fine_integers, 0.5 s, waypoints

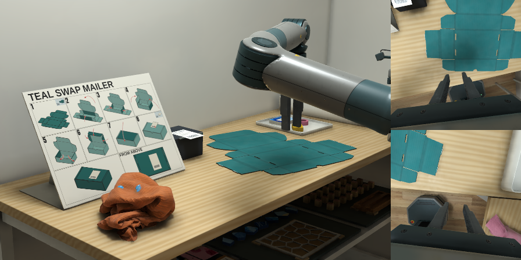R 418 -396 101, 0 1 -100, -11 -99 -1, 46. L 566 38 140, -1 -3 -100, -13 -99 3, 39. Base. Camera -262 1480 554, 61 -75 -26, -77 -63 1
41818,-39597,10063,-31304,1682,72,4588,56573,3823,14013,31047,-2029,-127,3916,0,0,0

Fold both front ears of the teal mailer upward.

49304,-26782,5356,-30594,4231,-59,2,60456,10456,2934,30577,-4320,-175,16,-7,-7,-5
